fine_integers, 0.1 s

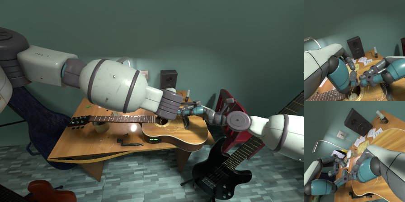R 620 -194 212, 7 99 -11, 91 -11 -41, 0, tips 21 50 154, 27 63 155, 9 56 78. L 652 -165 227, 25 -27 -93, -97 0 -26, 0, tips 24 -45 133, 27 -70 135, 9 -55 86. Base. Head -6 40. Camera 225 -8 637, 76 -8 -64, -10 -99 0
61987,-19377,21212,-15180,-9031,-9031,0,2147,4994,15415,2704,6342,15493,859,5575,7834,65197,-16494,22662,21369,-22204,5813,0,2396,-4541,13303,2744,-6997,13497,871,-5487,8627,0,0,0,-1002,7004

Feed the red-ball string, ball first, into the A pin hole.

61986,-19380,21223,-15178,-9032,-9035,0,2326,6877,14776,2827,4766,14912,858,5527,7883,65184,-16501,22662,21365,-22204,5811,367,2395,-4157,13384,2628,-7577,13534,871,-5477,9175,1,4,3,-1013,7004
